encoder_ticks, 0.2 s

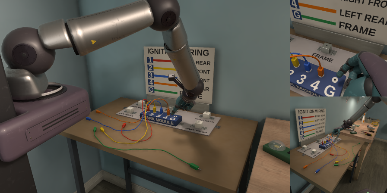R joints 49 77 25 72 51 30 -75, 629 -182 87, 4 53 -85, 100 -6 1, 27, tips 15 18 124, 15 76 125, 6 44 74, -10 40 66, -22 39 60. Torso joints 881. Base. Camera -294 -489 503, 84 43 -33, 44 -90 -5
2602,2926,2327,2862,2626,2387,1190,27,15,18,124,15,76,125,6,44,74,-10,40,66,-22,39,60,881,0,0,2048

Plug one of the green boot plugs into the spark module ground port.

2642,2853,2343,3003,2631,2229,1114,27,16,18,124,15,75,125,6,44,74,-10,40,66,-21,39,60,881,0,0,2048
